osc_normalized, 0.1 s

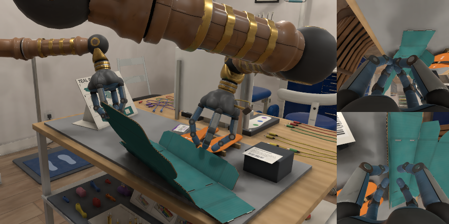R 630 -181 924, -38 11 -92, -42 87 28, 39, tips 0 -30 179, 30 0 178, 0 29 179, -29 0 179. L 544 174 954, -15 -43 -89, 87 37 -32, 0, tips 0 10 175, 12 1 176, 0 -7 175, -13 1 176. Base. Camera -178 -658 1308, 75 59 -29, 63 -78 3

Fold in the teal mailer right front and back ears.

[-0.084, 0.050, 0.003, -0.030, -0.110, -0.008, 0.59, 0.000, 0.000, 0.000, 0.000, 0.000, 0.000, 0.000, 0.000, 0.000, 0.000, 0.000, 0.000, -0.014, -0.009, -0.054, -0.032, 0.007, -0.007, 1.00, 0.000, 0.033, 0.025, 0.048, 0.000, 0.045, 0.000, -0.047, 0.051, -0.054, 0.000, 0.049, 0.000, 0.000, 0.000]
